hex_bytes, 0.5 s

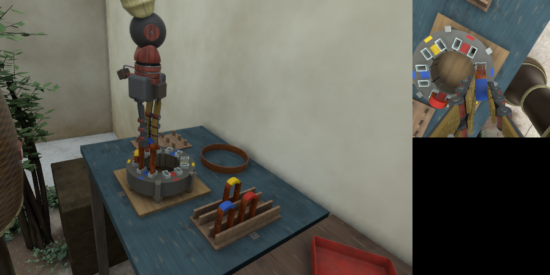R -131 315 630, 0 100 0, -43 0 -90, 17. Base. Camera 509, 4 42 91, 99 -10 0

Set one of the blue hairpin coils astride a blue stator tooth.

8017F98477FD7EB801C13800800800
